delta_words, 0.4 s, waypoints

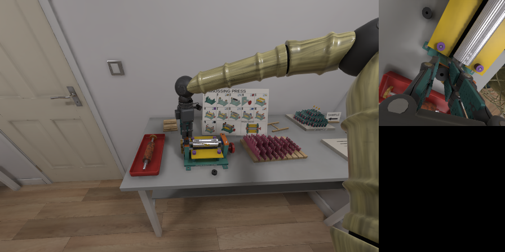R -16 381 512, 0 100 0, 27 0 -96, 22. Base. Camera 511, 0 55 83, 100 0 0

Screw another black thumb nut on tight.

R left 1 up 2 cw 1 open 15 B500500500
